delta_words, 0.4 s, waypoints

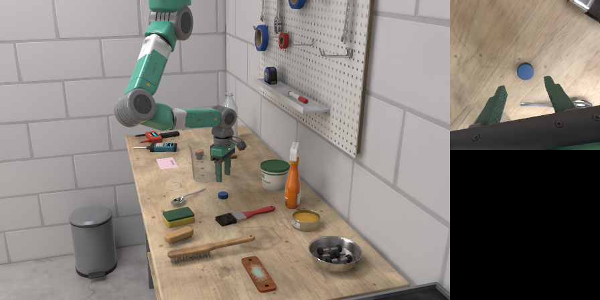R -13 694 1618, 0 100 0, -42 0 -91, 62. Base. Camera 783, 0 35 94, 100 1 0

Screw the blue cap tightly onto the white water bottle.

R down 74 near 1 tipaway 0
